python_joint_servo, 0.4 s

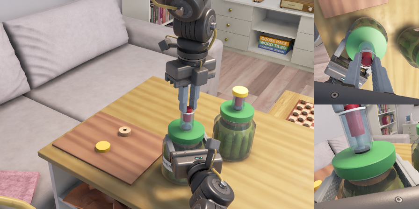R joints 52 12 -95 63 21 19 -118, 629 93 870, 42 91 1, 91 -42 0, 83. L joints 105 1 -123 63 -66 28 -121, 631 98 966, 0 0 -100, 100 -8 0, 19. Torso joints 745. Camera 132 -455 1429, 50 68 -53, 81 -58 2
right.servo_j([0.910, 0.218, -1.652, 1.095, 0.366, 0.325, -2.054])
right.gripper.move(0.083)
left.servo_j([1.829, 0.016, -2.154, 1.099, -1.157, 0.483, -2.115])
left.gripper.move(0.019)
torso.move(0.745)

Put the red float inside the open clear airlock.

right.servo_j([0.909, 0.216, -1.652, 1.088, 0.365, 0.327, -2.053])
right.gripper.move(0.073)
left.servo_j([1.828, 0.017, -2.153, 1.101, -1.157, 0.481, -2.114])
left.gripper.move(0.056)
